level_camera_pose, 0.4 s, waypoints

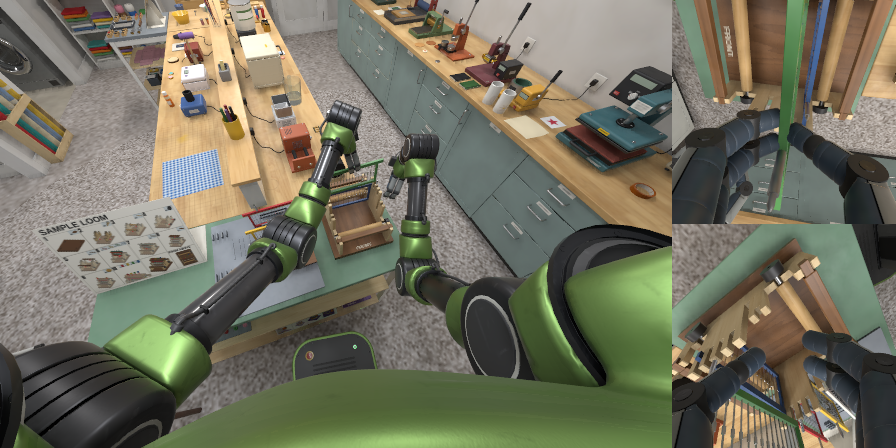R 194 635 531, -21 97 -10, -20 -15 -97, 30, tips 0 -24 146, 12 23 147, -12 23 147. L 59 579 591, 25 97 -5, -28 12 95, 1, tips 0 10 144, 12 -9 146, -12 -9 146. Base. Camera 899, 0 85 52, 100 0 0
R548659383479597490480485403030t500500500i500500500m500500500 L515645398525597495472512595001t500500500i500500500m500500500 B500500500

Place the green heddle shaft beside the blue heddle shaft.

R548659383478597490480485403030 L513649397527596495473513595000t500471482i500525486m500526486
